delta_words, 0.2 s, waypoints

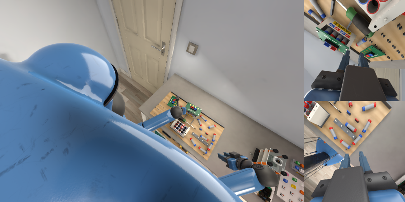R 444 719 4, -6 95 32, 98 0 18, 30. L 241 759 345, 41 78 47, -91 30 29, 30. Base. Camera 874, 0 88 48, 100 0 0

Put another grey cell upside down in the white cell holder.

R right 0 L right 1 down 19 away 15 tipaway 2 cw 12 tipleft 11 B500500500
